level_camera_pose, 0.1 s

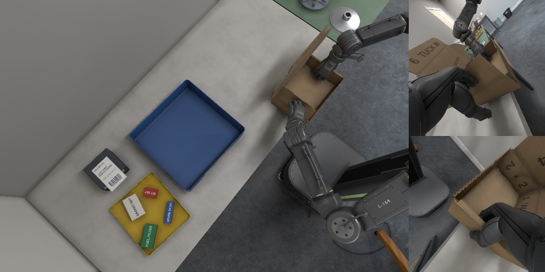R 535 1123 593, 20 93 31, -59 36 -72, 6, tips 14 32 102, 18 50 104, 3 51 103, -10 51 101, -23 52 91. L 351 1039 365, -4 97 26, -41 22 -89, 61, tips 13 -3 105, 17 -76 105, 3 -77 105, -10 -77 102, -23 -78 91. Base. Camera 1986, 1 96 26, 100 -1 0
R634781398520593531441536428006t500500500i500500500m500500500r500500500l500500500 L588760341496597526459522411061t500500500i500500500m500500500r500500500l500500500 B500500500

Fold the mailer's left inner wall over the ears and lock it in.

R634784399523591534442541429000t502526487i499487496m500497499l501500501 L591761348498595532459529413062m500499500
